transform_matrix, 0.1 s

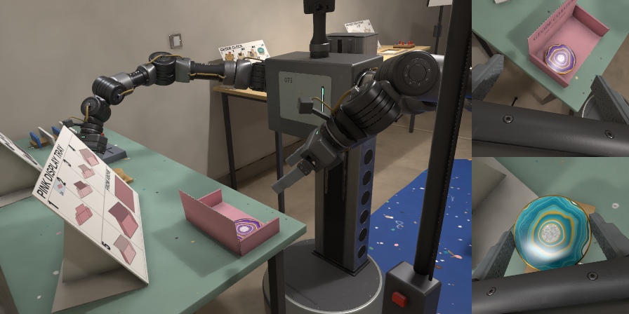R 778 -370 87, 54 31 -78, 50 -86 1, 93. L 552 295 205, 35 -65 -67, -88 -48 0, 110. Base. Camera 1030 733 533, -57 -72 -40, -75 65 -9
right matrix: 0.673 0.504 0.542 0.778 0.397 -0.864 0.310 -0.370 0.625 0.006 -0.781 0.087; gripper: 0.093
left matrix: 0.323 -0.877 0.355 0.552 -0.589 -0.480 -0.650 0.295 0.740 0.001 -0.672 0.205; gripper: 0.110
base: 0.000 0.000 0.000

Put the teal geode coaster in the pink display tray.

right matrix: 0.644 0.566 0.515 0.728 0.439 -0.825 0.357 -0.355 0.627 -0.003 -0.779 0.089; gripper: 0.083
left matrix: 0.323 -0.877 0.355 0.552 -0.590 -0.480 -0.649 0.294 0.740 0.000 -0.673 0.205
